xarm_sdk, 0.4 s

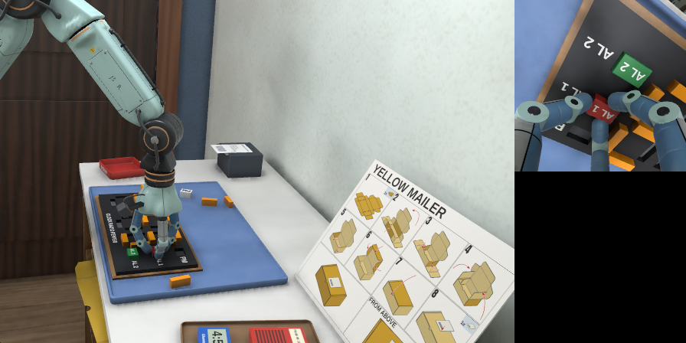R 418 -96 890, 0 0 -100, -23 97 0, 21, tips 0 -18 147, 16 9 147, -17 9 146. Base. Camera 417 -1121 1463, 18 92 -35, 98 -15 10
arm.set_servo_cartesian([418.1, -96.3, 889.9, -179.8, 0.0, -166.8])
arm.set_gripper_position(124)
arm.move_thumb(0.0, -17.9, 146.5)
arm.move_index(15.6, 8.7, 146.5)
arm.move_middle(-16.9, 9.5, 146.4)
base.move(0.0, 0.0, 0.0)

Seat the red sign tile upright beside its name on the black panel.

arm.set_servo_cartesian([418.1, -96.3, 890.9, -179.8, 0.0, -166.8])
arm.set_gripper_position(201)
arm.move_thumb(0.0, -24.9, 146.2)
arm.move_index(22.5, 12.2, 146.0)
arm.move_middle(-22.8, 13.0, 145.8)
base.move(0.0, -0.1, 0.0)
